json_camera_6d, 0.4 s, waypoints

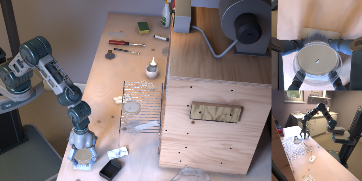R -228 281 1620, -3 76 65, 79 42 -45, 81, tips 0 -49 157, 51 0 157, 0 51 157, -49 0 157. Camera 1302, 3 -75 -66
{"arm": {"position": [-0.228, 0.281, 1.620], "rotation": [0.614, -0.502, 0.610, 0.789, 0.420, -0.449], "gripper": 0.081, "thumb": [0.000, -0.049, 0.157], "index": [0.051, 0.000, 0.157], "middle": [0.000, 0.051, 0.157], "ring": [-0.049, 0.000, 0.157]}}

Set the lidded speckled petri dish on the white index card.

{"arm": {"position": [-0.228, 0.282, 1.621], "rotation": [0.614, -0.502, 0.610, 0.789, 0.420, -0.449], "gripper": 0.091, "thumb": [0.000, -0.055, 0.157], "index": [0.057, 0.000, 0.158], "middle": [0.000, 0.057, 0.158], "ring": [-0.055, 0.000, 0.158]}}
